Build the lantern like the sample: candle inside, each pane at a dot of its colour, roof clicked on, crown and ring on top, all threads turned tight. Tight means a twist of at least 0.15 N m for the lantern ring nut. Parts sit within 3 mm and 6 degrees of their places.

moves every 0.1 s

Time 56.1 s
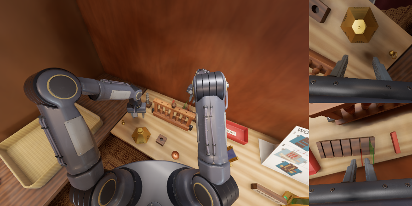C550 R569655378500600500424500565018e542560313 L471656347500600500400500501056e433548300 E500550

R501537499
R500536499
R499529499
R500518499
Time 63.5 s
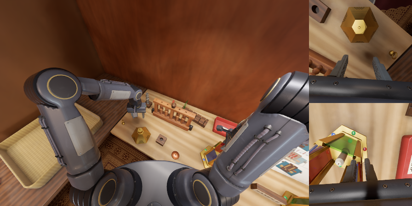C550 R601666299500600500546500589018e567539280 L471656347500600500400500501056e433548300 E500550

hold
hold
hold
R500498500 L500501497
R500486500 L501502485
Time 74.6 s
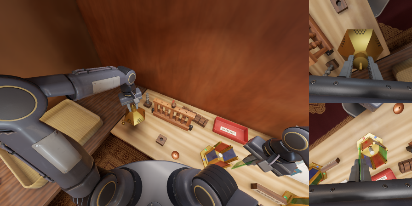C550 R592624271500600500446500584002e594574193 L467626342500600500410500456031e428539281 E500550

hold
hold
hold
R508503505
R516507511
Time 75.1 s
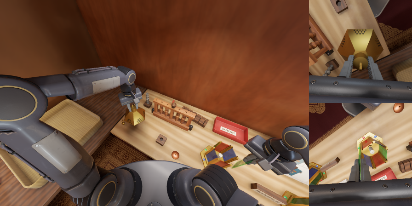C550 R594624272499600500446500584002e594574194 L467626342500600500410500456031e429539281 E500550

R520510515
R519512513e510496512
R513514509501499499500
R507515505
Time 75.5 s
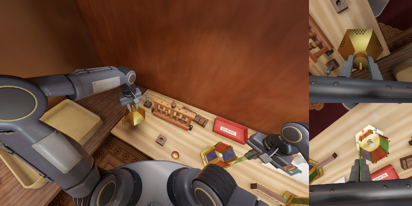C550 R601630277500600500446500584002e598572199 L467626342500600500410500456031e428539281 E500550

R502514501
R500512500
R499508500
hold
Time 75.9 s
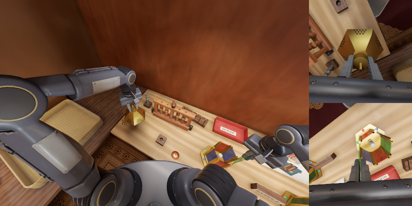C550 R601634277500600500446500584002e598572199 L467626342500600500410500456031e428539281 E500550

hold
hold
R500512500
R500524500e505506501
R500535500e508507503
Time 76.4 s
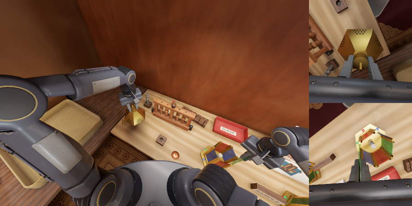C550 R601638277500600500446500584002e599572200 L467626342500600500410500456031e429539281 E500550

R500542500e510507506
R499545500e511506508
R499544500e513507510
R499538500e513508510
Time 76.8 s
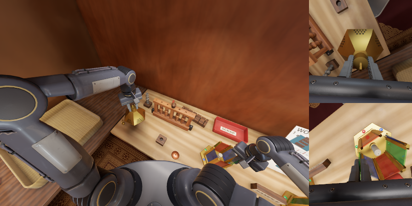C550 R601656277500600500446500584002e604575203 L467626342500600500410500456031e428539281 E500550

R499531500e512508509
R499520500e508506506
R500511501500500500516
hold
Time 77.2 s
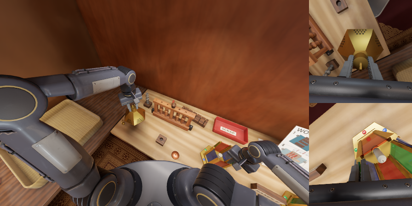C550 R601666277500600500446500584002e608578206 L467626342500600500410500456031e428539281 E500550

R499501500
R499501500
hold
hold
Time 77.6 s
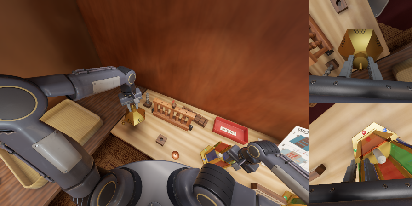C550 R601666278500600500446500584018e608578206 L467626342500600500410500456031e428539281 E500550

hold
hold
R500486499
R499469500500500500503e486489491
R495455502e483487491
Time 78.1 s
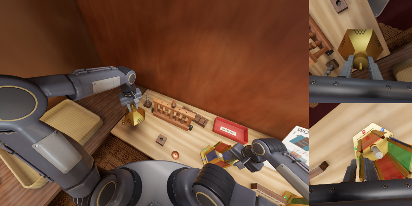C550 R601657278500600500446500584018e605575204 L467626342500600500410500456031e428538281 E500550

R486451506500500500511e486487496
R468466514e496481513
R451485522500500500508e504474533
R441499527e505466550
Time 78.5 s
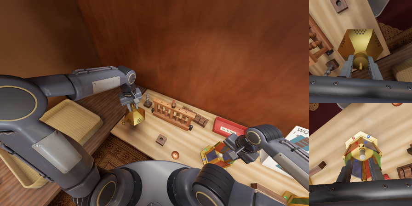C550 R586645285501600500446500584037e603567209 L467626342500600500410500456031e428538281 E500550

R440505527500500500509e497460561
R439507527e483453568
R441508526500500501508e463449570
R447509523e445451562
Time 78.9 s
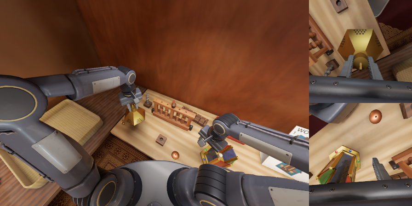C550 R562648296501600499446501584054e595547237 L467626342500600500410500456031e428539280 E500550

R454509520
R456508520501500501509
R452510523e418479540
R447512526501500501505
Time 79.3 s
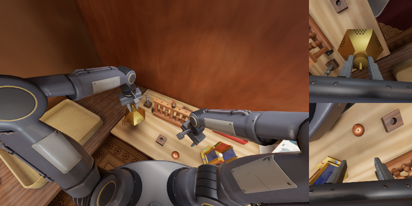C550 R542652306501600500446501584068e562533257 L467626342500600500410500456031e429538281 E500550

R452512522
R462509517
R478506509
hold
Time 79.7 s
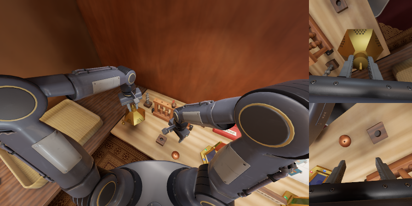C550 R529655312501600500446500584068e544533268 L467626342500600500410500456031e429539280 E500550

hold
hold
B500500499
B499501495
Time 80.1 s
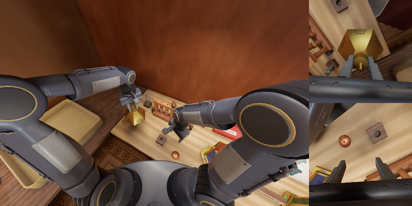C550 R529655312500600500446500584068e544533268 L467626342500600500410500456031e429539280 E500550

B498502486
B497504476
B495505466
B494507458
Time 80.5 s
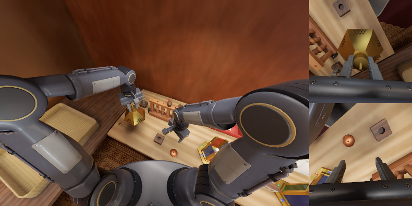C550 R529655312500600500446500584068e544533269 L467626342500600500410500456031e428539280 E500550

B493508450
B492510443
B491511435
B490512429
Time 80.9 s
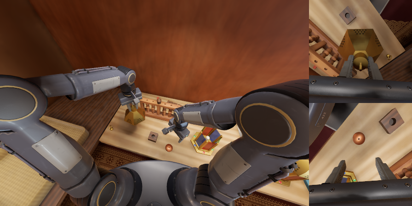C550 R529655312500600500446500584068e544533270 L467626342500600500410500456031e428539279 E500550

B490513424
B490513420
B490514419
B489514417
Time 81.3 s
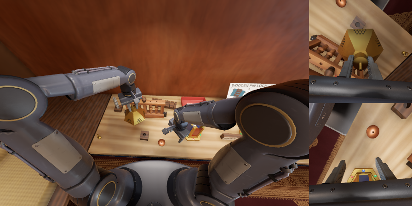C550 R529655312500600500446500584068e544533270 L467626342500600500410500456031e428539279 E500550

B489514417
B489513418
B489513420
B489513423
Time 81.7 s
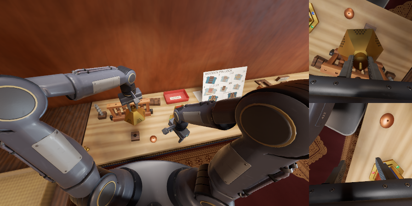C550 R529655312500600500446500584068e544533270 L467626342500600500410500456031e428539279 E500550

B490513427
B491512432
B492510440
B493508447
